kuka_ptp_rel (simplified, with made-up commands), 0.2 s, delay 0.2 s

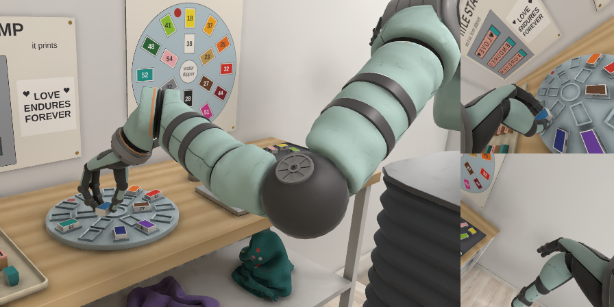R joints 78 82 -53 116 -134 90 -152, 506 -268 1110, 0 0 -100, 100 0 0, 81, tips 13 -10 103, 18 89 104, 3 90 105. L joints -14 52 22 108 55 -79 62, 360 575 864, 4 2 -100, -78 -63 -4, 14, tips 12 -26 104, 17 -52 105, 3 -53 105. Torso joints 265. Base. Camera -345 806 1199, 79 -53 -31, -55 -84 5

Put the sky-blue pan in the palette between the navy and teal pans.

L: PTP_REL {A1 0.80, A2 -1.04, A3 -0.87, A4 -2.50, A5 -1.90, A6 1.64, A7 -0.14}
L: GRIP(0.0)
